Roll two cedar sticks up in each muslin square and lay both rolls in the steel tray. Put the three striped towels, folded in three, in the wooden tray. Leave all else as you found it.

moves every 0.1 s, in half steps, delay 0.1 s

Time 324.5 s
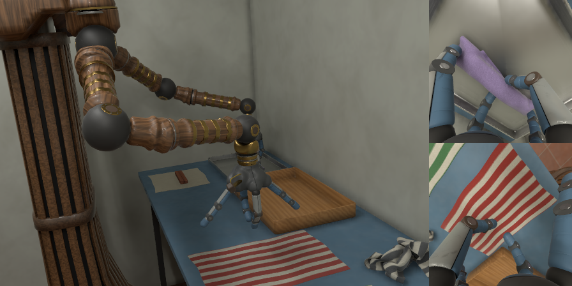C515 R513645554500600500475500597028t500476679i646500658m500523679r354500657e429553495 L532674788500600500404500474034t500527679i616500677m500474679r384500677e433572786

L513504505
L514504503
R498498501 L513504505
L511502505
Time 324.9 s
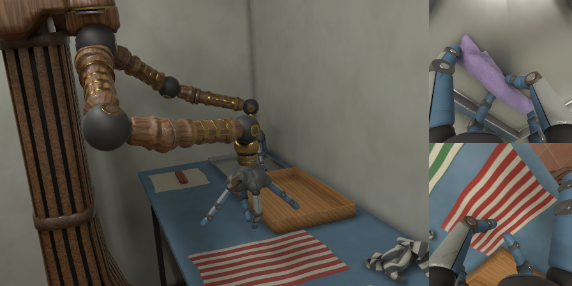C515 R513645554500600500475500597028t500476679i646500658m500523679r354500657e429553495 L536675789500600500404500474033t500527679i616500677m500474679r384500677e437571783

L509502504
hold
hold
hold
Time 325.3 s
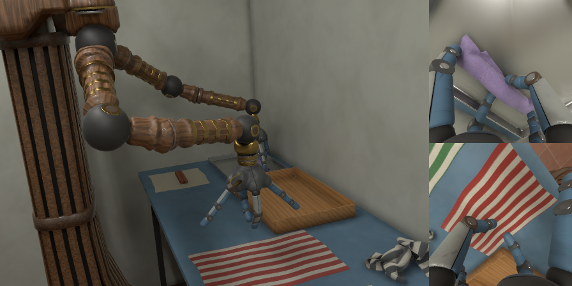C515 R513645554500600500475500597028t500476679i646500658m500523679r354500657e429553495 L538675790500600500404500474033t500527679i616500677m500474679r384500677e439570782

hold
hold
L498504500
L498506500
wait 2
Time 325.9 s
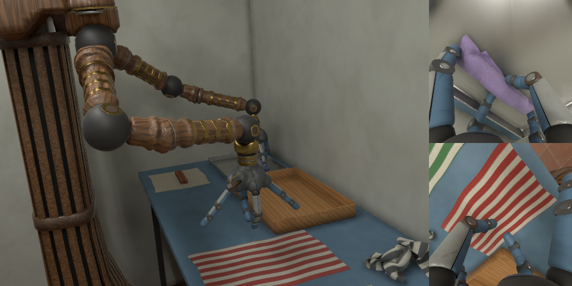C515 R513645554500600500475500597028t500476679i646500658m500523679r354500657e429553495 L538675789500600500404500474033t500527679i616500677m500474679r384500677e439570782

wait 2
Lt500492496i503500499m500512495r497500499
Lt500500498i514500493m500502498r486500493
Lt500509500i521500487m500491500r479500487
R498498501 L496504501t500512500i522500486m500487500r476500484
Lt500512501i516500489m500486501r483500487
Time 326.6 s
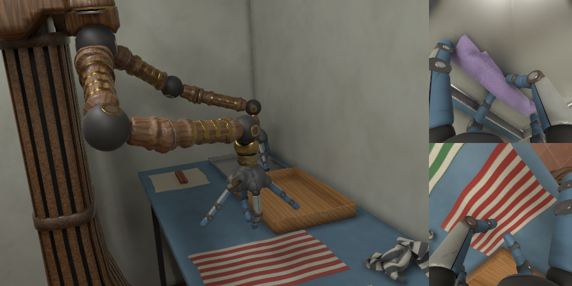C515 R513645554500600500475500597028t500476679i646500658m500523679r354500657e429553495 L538676789500600500404500474048t500535679i636500665m500467678r364500665e439570782

Lt500505500i510500492m500493500r490500492
Lm500497500
hold
hold
hold
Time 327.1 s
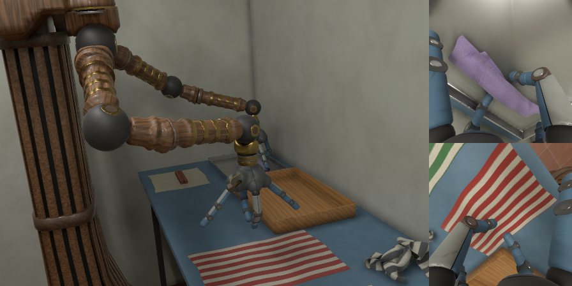C515 R513645554500600500475500597028t500476679i646500658m500523679r354500657e429553495 L538676790500600500404500474060t500540679i646500658m500460678r354500657e439570782

L498490501
L498480501
L496470501
L496464499
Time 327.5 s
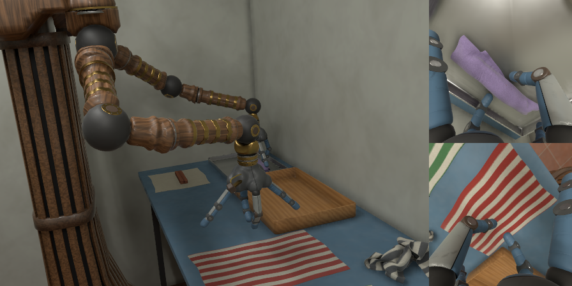C515 R513645554500600500475500597028t500476679i646500658m500523679r354500657e429553495 L538671790500600500404500474060t500540679i646500658m500460679r354500657e438570784

L494462500
L490462500e496486516
L484466500e489486520
L479468501
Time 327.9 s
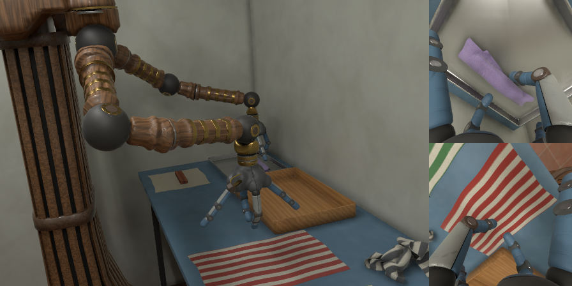C515 R513645554500600500475500597028t500476679i646500658m500523679r354500657e429553495 L536664789500600501404501474060t500540679i646500658m500460679r354500657e434567789

L473472502
L467476502
L463482501
L463484501
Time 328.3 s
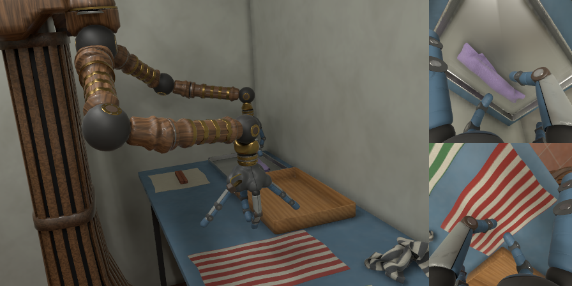C515 R513645554500600500475500597028t500476679i646500658m500523679r354500657e429553495 L529659789501600501404501474060t500540679i646500658m500460679r354500657e426568794

L465484502
L465484502
L471488501
L479492501
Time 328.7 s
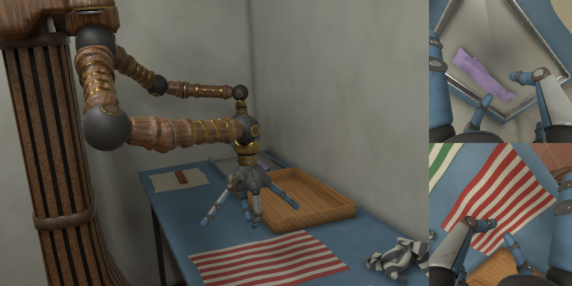C515 R513645554500600500475500597028t500476679i646500658m500523679r354500657e429553495 L522655790501600501404501474060t500540679i646500658m500460679r354500657e419569797

L488496499
hold
L498498500
hold
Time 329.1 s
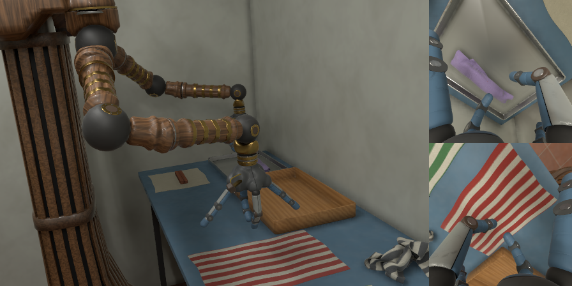C515 R513645554500600500475500597028t500476679i646500658m500523679r354500657e429553495 L521655789500600500404500474060t500540679i646500658m500460679r354500657e418569798

hold
hold
L491498487500502500500e501496502
L484498471500504500500
L476496455500508500500
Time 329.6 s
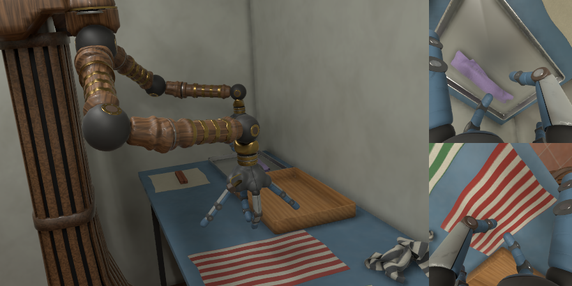C515 R513645554500600500475500597028t500476679i646500658m500523679r354500657e429553495 L520655787500600500403500475060t500540679i646500658m500460679r354500657e417569798

L469496441500512500500
L468498438500514500500
L468498438498514501500e490508498
L468498438498512501500e492506498
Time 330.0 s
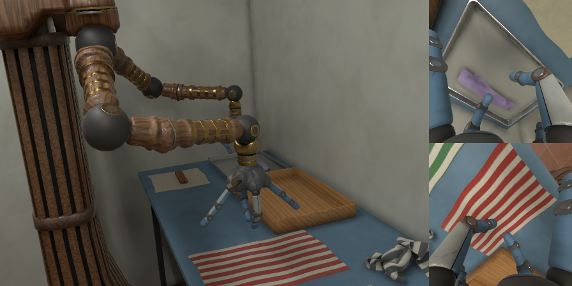C515 R513645554500600500475500597028t500476679i646500658m500523679r354500657e429553495 L514654774500600501401501484060t500540679i646500658m500460679r354500657e412572798

L468496438500512500500
L468496437500512500500
L468496437500512502500
L468496438498512501500
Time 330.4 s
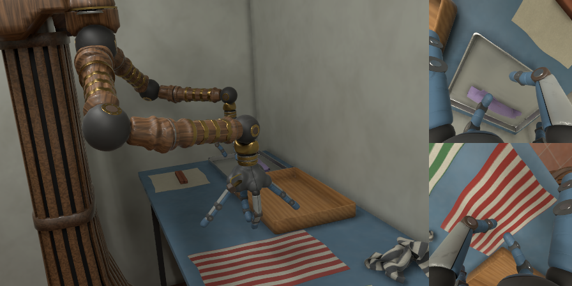C515 R513645554500600500475500597028t500476679i646500658m500523679r354500657e429553495 L507654760501600501400501493060t500540679i646500658m500460679r354500657e409575797

L468498438498514501500
L468498438500514502500e505506495
L468498438500512500500e507504496
L468496438498512500500
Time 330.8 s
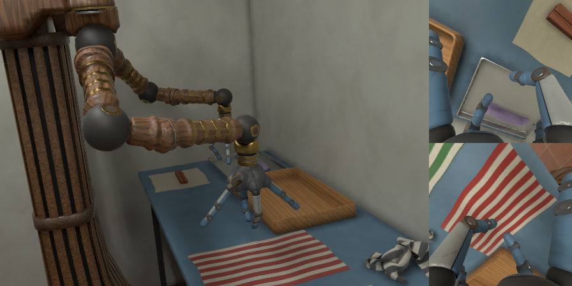C515 R513645554500600500475500597028t500476679i646500658m500523679r354500657e429553495 L500653746500600501400500503060t500540679i646500658m500460679r354500657e409577796

L468496438498512501500
L468498438500512502500
L470498439500514500500
L475496451500510500500
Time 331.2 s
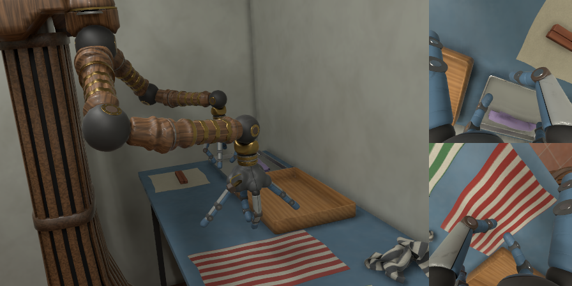C515 R513645554500600500475500597028t500476679i646500658m500523679r354500657e429553495 L494653732500600500401500513060t500540679i646500658m500460679r354500657e410580793

L481498467500506502500
L487500485
L495500497498502500500
hold
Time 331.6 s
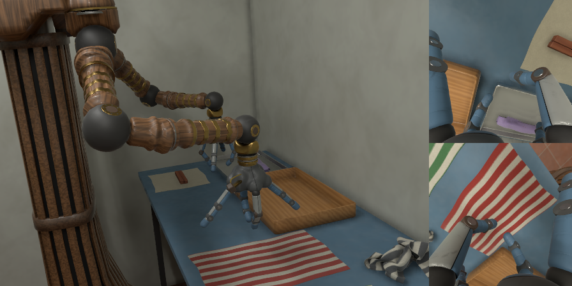C515 R513645554500600500475500597028t500476679i646500658m500523679r354500657e429553495 L491652725500600500402500517060t500540679i646500658m500460679r354500657e411581792

hold
hold
hold
B500500504
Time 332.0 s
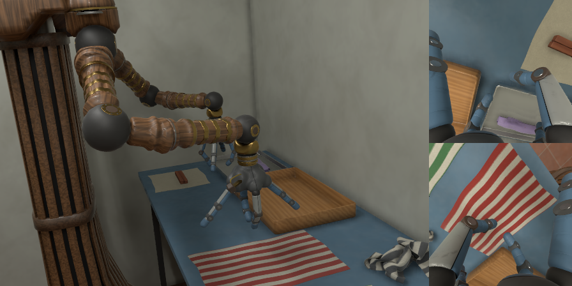C515 R513645554500600500475500597028t500476679i646500658m500523679r354500657e429553495 L491653725500600500402500518060t500540679i646500658m500460679r354500657e411581792

B498499515
B496498530
B495497544
B494496555
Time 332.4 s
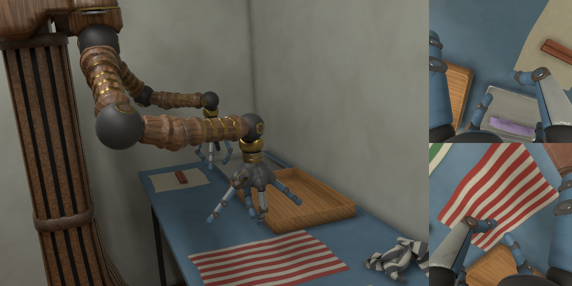C515 R520645566500600500467500594028t500476679i646500658m500523679r354500657e441553500 L482652734500600500400500509060t500540679i646500658m500460679r354500657e397581794

B492496563
B492496567
B492496567
B493496563
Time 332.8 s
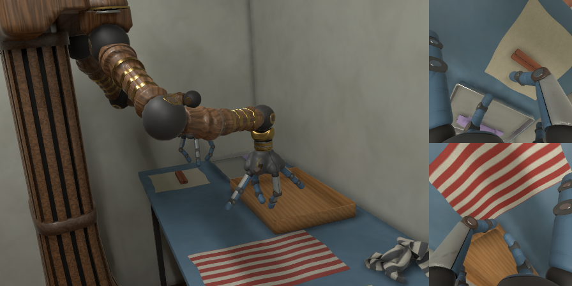C515 R531645595500600500449500586028t500476679i646500658m500523679r354500657e467553514 L460653752500600500401500489060t500540679i646500658m500460679r354500657e364581794

B493496555
B495497543
B497498529
B499499514
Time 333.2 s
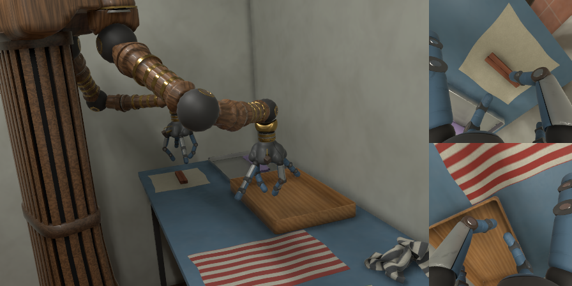C515 R535645615500600500437500578028t500476679i646500658m500523679r354500657e483553527 L443652762500600500403500475060t500540679i646500658m500460679r354500657e343581790

hold
hold
hold
hold
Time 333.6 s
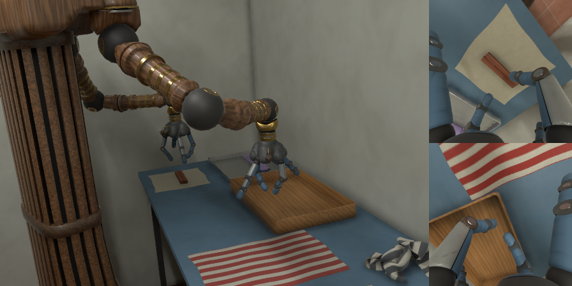C515 R535645616500600500437500578028t500476679i646500658m500523679r354500657e484553528 L443653762500600500403500475060t500540679i646500658m500460679r354500657e342581789

Le501508493
Le498526478
Le495540465
Le497544459
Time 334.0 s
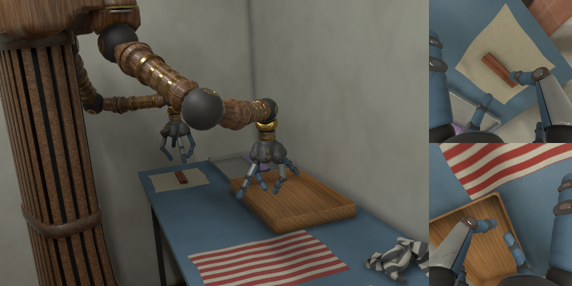C515 R535645616500600500437500578028t500476679i646500658m500523679r354500657e484553528 L443652762500600500403500475060t500540679i646500658m500460679r354500657e341586785

Le498544458
Le499542456
Le502540456
Le505538455
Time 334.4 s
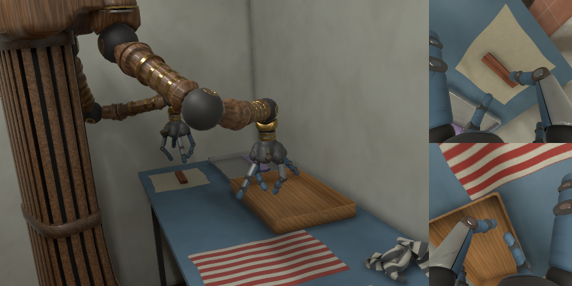C515 R535645616500600500437500578028t500476679i646500658m500523679r354500657e484553528 L443652762500600499403500475060t500540679i646500658m500460679r354500657e340595775

Le505536455
Le507532457
hold
hold
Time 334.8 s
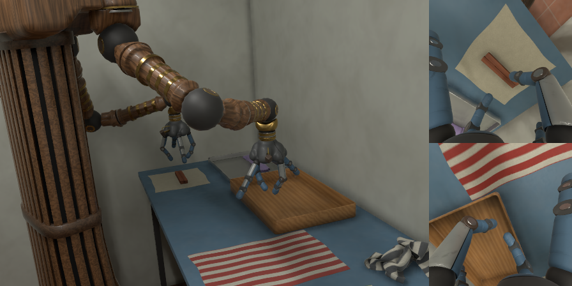C515 R535645616500600500437500578028t500476679i646500658m500523679r354500657e484553528 L443652762500600499403500475060t500540679i646500658m500460679r354500657e340602767

hold
R489498514500502500500t500499499m500502500 L497504500t500499500m500501500
R479500529500504500500t500498499m500503500 L497508500t500495500m500504500
R468500546500508500500t500498500 L496514502
